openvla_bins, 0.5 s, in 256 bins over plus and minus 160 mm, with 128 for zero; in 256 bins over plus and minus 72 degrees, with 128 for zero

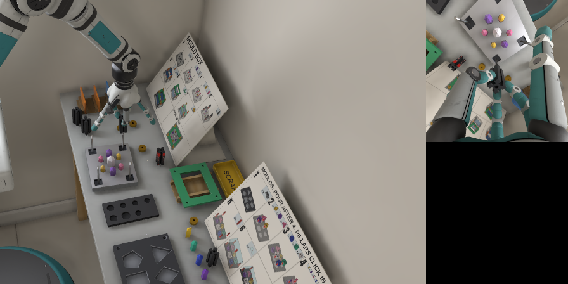R -298 -78 1632, -16 68 72, -30 -73 62, 22, tips 0 -18 146, 98 -32 141, 11 15 146, -11 16 146, -94 -30 144. Base. Camera 1335, 15 -68 -72

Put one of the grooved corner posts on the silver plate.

127 134 135 128 128 128 11 128 128 128 128 128 128 128 128 128 128 128 128 128 128 128 128 128 128
